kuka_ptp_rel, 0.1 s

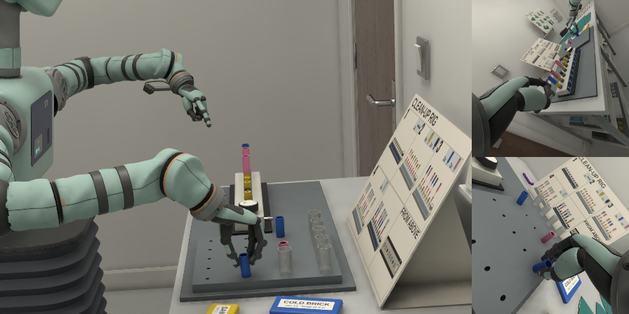R joints 28 78 -18 100 94 -61 21, 529 -401 61, 7 2 -100, 95 31 7, 12, tips 13 24 105, 20 48 106, 6 48 106. L joints 9 89 4 122 122 -53 -8, 428 287 145, 17 -20 -97, -62 74 -26, 0, tips 28 -65 80, 24 -92 102, 5 -34 53. Torso joints 237. Base. Camera 549 -1659 576, -2 97 -26, 100 0 -7

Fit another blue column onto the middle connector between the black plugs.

R: PTP_REL {A1 0.48, A2 0.54, A3 0.07, A4 0.36, A5 0.59, A6 -0.56, A7 0.57}
R: GRIP(0.0)
R: SET_thumb({thumb_x 0.3, thumb_y 3.3, thumb_z -0.9})
R: SET_middle({middle_x -0.5, middle_y -1.4, middle_z -0.4})
L: PTP_REL {A1 -0.05, A2 -0.01, A3 0.05, A4 -0.01, A5 0.02, A6 -0.01, A7 -0.03}
